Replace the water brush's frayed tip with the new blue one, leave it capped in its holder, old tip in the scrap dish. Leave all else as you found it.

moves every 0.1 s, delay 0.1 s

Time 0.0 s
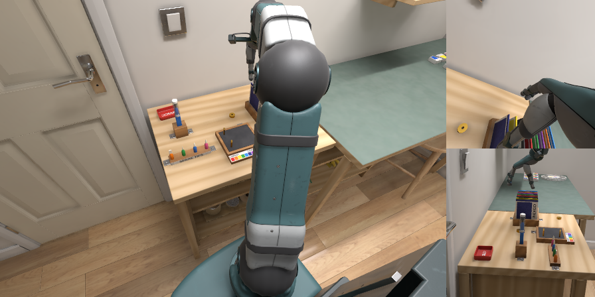C548 R525596432500600500505500600096t515488623i521606624m504606625e523536315

hold
Rm500498500
Ri498500500m500481499
Ri496500500m500456485
Ri495500500m501445462
Rm502459456
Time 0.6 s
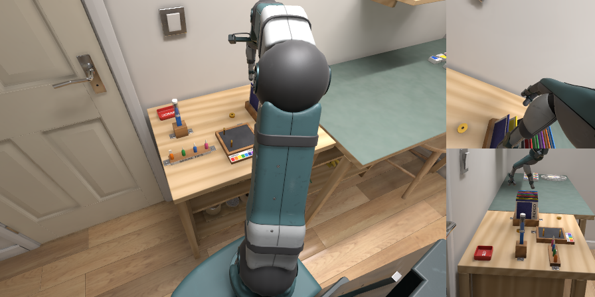C548 R525596432500600500505500600092t515488623i519605624m504584623e523536315

Ri498500500m502482469
Rm501496487
Rm500499494
Rt500501500i499499500m500500495
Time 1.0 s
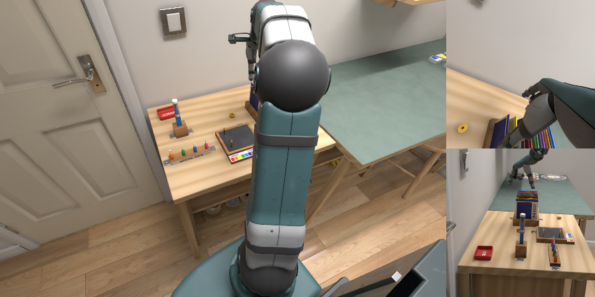C548 R525596432500600500505500600072t515488623i516605624m506544578e523536315

R493498495503502502500t500511501i499489501
R482494487507504505500t500514501
R472490479510506508500t500513499i500486496
R467488475512506511500t500511493i500487489
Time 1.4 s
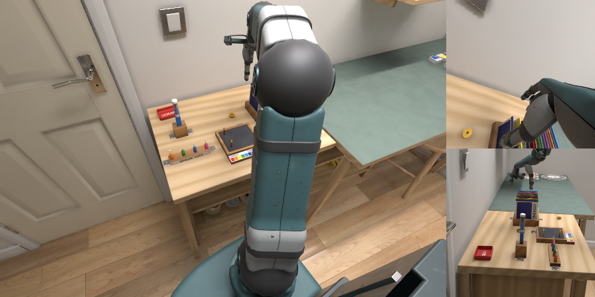C548 R522595430497600505507496600058t515497624i515596625m506544574e522534311

R465489474512506513500t500513485i501486483
R466490472512506514500t500511485i501489487
R467492472512505515500t501511489i501491493
R468493471511504515500t501505495i501497498
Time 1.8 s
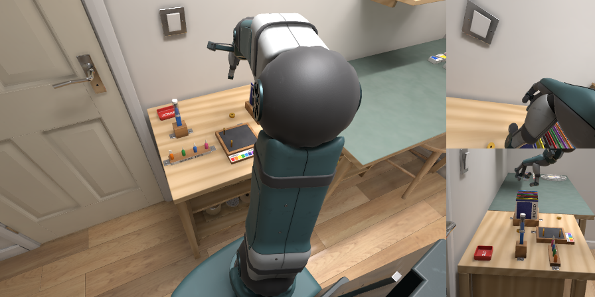C548 R506590419479594525520479596030t516515610i516576608m506544574e520529294

R467493468509501513500i500497500
R465493464507498511500t500502499i500499500
R464493462503493504500t500507498i501493498m500500498
R466494463498489496500t500502499i501497499m500500499
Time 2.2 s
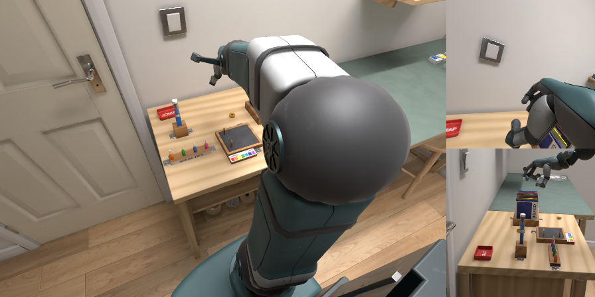C548 R492587405463585537525471592023t516520606i517573607m506544574e521527278

R469495466496486491500t500506499i501493498m500500498
R472497468495485489500t500499501i499503501m500500501
R476497472496486489500t500498501
R481498477497488491500m500500502
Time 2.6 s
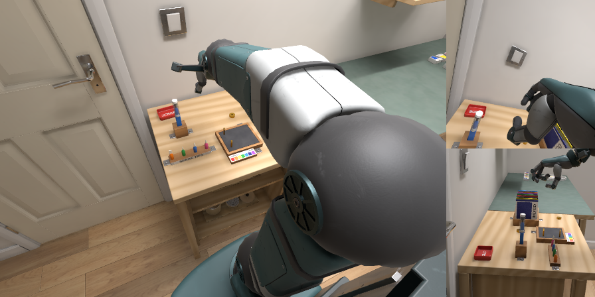C548 R481585391469591526503473596017t516524606i517569607m506544573e524528268

R487499485497492494500
R493500493
hold
hold
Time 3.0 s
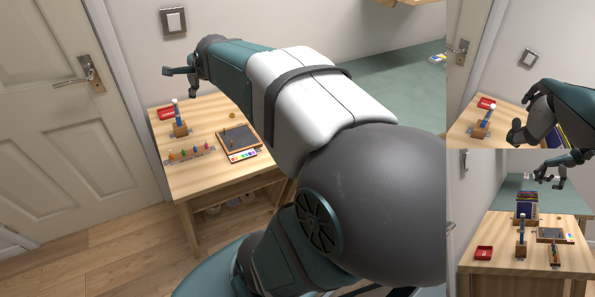C548 R477585386473594521492476597021t516522606i517572607m506544574e525528265

hold
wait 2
R495504505495501501500
R488508510490502501500
R483512515486504502500
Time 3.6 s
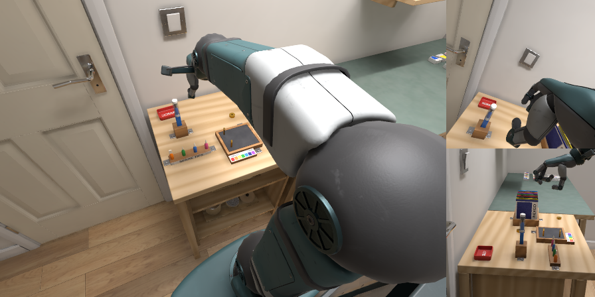C548 R476585386473594519493479597021t516522606i517572607m506544574e525528267

R482513516484505502500
R482513515483505501500
R481514516483506501500
R481514516484506500500
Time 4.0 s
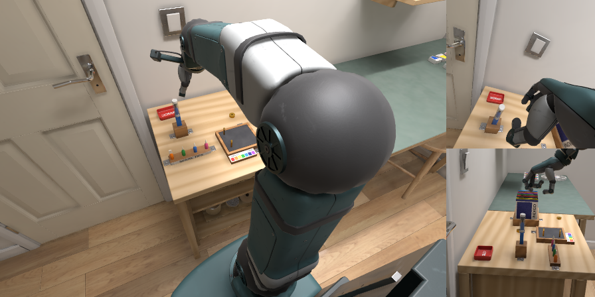C548 R470590391471596502499498600021t516522606i517572607m506544574e519527282

R481515515485507500500
R483518513485508500500
R486521511485509500500
R491527507487510500500
